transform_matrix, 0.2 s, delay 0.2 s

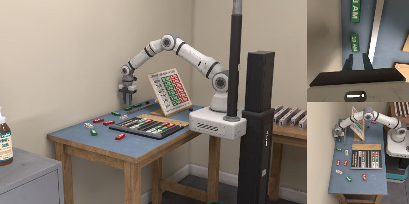R 736 80 59, 7 -5 -100, -96 -28 -5, 29. Base. Camera -1015 1860 669, 63 -74 -24, -76 -65 0
matrix: 0.277 -0.958 0.071 0.736 -0.958 -0.281 -0.053 0.080 0.071 -0.053 -0.996 0.059; gripper: 0.029
base: 0.000 0.000 0.000

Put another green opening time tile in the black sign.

matrix: 0.281 -0.956 0.080 0.747 -0.956 -0.286 -0.063 0.074 0.083 -0.059 -0.995 0.057
